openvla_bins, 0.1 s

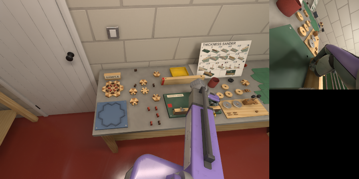R 544 117 888, 18 85 49, 98 -14 -12, 0, tips 18 42 120, 18 54 121, 7 32 70, -8 28 65, -17 30 57. Base. Camera 826, 0 -60 -80

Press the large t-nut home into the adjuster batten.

128 128 128 128 127 128 0 128 128 128 128 128 128 128 128 128 128 128 128 128 128 128 128 128 128
